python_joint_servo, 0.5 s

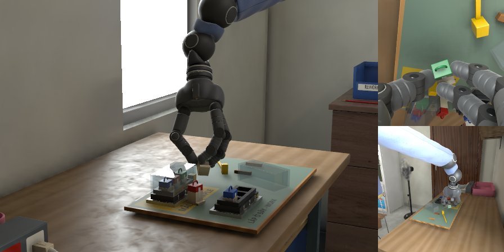R joints 107 20 -116 90 -45 33 -17, 802 96 67, -16 46 -87, -98 -14 11, 8, tips 0 -18 176, 15 20 178, -15 5 176. Torso joints 545. Camera 448 1283 406, 30 -93 -21, -95 -31 0
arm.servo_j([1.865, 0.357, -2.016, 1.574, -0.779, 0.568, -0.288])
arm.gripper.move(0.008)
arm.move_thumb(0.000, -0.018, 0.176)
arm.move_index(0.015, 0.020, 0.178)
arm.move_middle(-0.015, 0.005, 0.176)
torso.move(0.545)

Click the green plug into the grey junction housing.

arm.servo_j([2.063, 0.078, -2.211, 1.580, -0.934, 0.446, -0.488])
arm.gripper.move(0.000)
arm.move_thumb(0.000, -0.011, 0.174)
arm.move_index(0.015, 0.011, 0.175)
arm.move_middle(-0.015, 0.004, 0.176)
